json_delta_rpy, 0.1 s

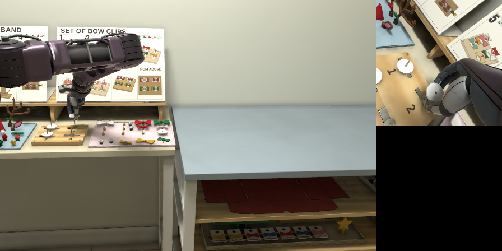R 489 -26 70, -2 5 -100, 64 77 2, 32, tips 14 17 104, 19 61 105, 5 61 105, -8 35 51, -18 34 46. Base. Camera -618 -817 578, 88 28 -38, 31 -95 3

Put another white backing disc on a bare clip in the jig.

{"arm": {"position": {"x": -0.8, "y": 0.1, "z": -4.0}, "rotation": {"roll": -0.8, "pitch": -0.8, "yaw": 0.0}, "grip": 0.21}}
